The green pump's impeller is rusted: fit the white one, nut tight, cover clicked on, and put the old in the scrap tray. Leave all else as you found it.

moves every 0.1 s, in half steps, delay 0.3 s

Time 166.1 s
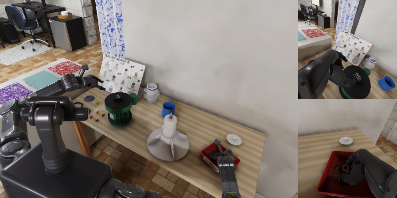C537 R605724416477581554592501539025t515519624i515575625m507543573r490540562l479539557e568665309 L436652486571564528536501407045t515494625i515413625m506456574r490460566l479461560e341652425

R516402456510500504500r500500502
R516402456520500509500
R516408456524500510500
R516416459524500510500
R511436469520500509500
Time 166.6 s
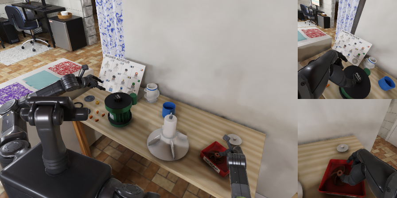C537 R609704407476578558592500539027t515518624i515576625m507544574r490540566l479539560e568656299 L436652486571564528536501407045t515494625i515413625m506456574r490460566l479461560e341652425

R506454480514500506500
R501474490508500503500
hold
hold
hold
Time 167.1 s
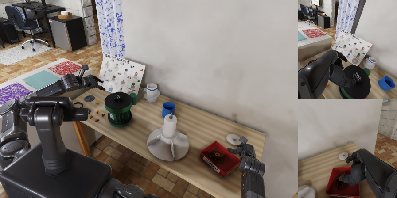C537 R612686400471565570592500539027t515518624i515576625m507544574r490540566l479539560e566647288 L436652486571564528536501407045t515494625i515413625m506456574r490460566l479461560e341652425

hold
hold
hold
hold
hold
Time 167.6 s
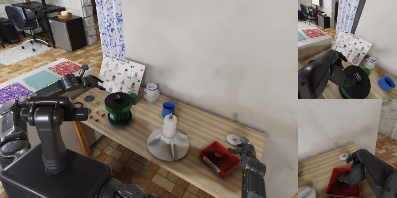C537 R612686400471564571592500539027t515518624i515576625m507544574r490540566l479539560e566646288 L436652486571564528536501407045t515494625i515413625m506456574r490460566l479461560e341652425

hold
hold
hold
hold
hold
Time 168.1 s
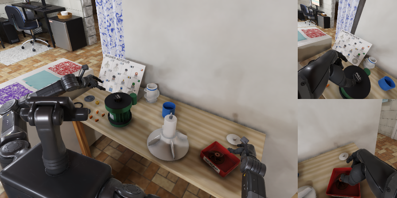C537 R612686400471564571592500539027t515518624i515576625m507544574r490540566l479539560e566646288 L436652486571564528536501407045t515494625i515413625m506456574r490460566l479461560e341652425

done
